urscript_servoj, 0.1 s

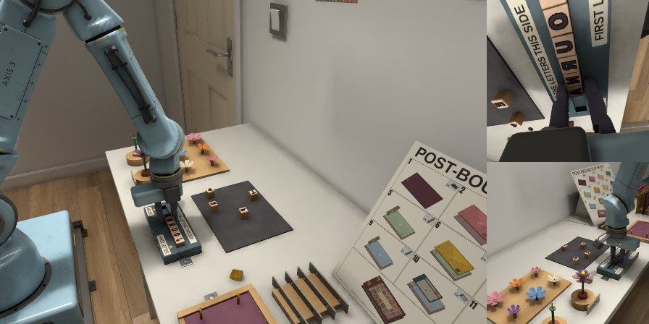R joints -23 27 -22 137 21 24 62, 404 26 38, 0 -1 -100, -100 1 0, 21. Torso joints 462. Camera 269 -642 549, 37 78 -49, 90 -43 -1
servoj([-0.3984, 0.4645, -0.3832, 2.3829, 0.3640, 0.4160, 1.0852])
rq_move(182)
set_torso([0.462])

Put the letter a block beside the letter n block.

servoj([-0.3986, 0.4651, -0.3841, 2.3825, 0.3645, 0.4134, 1.0859])
rq_move(141)
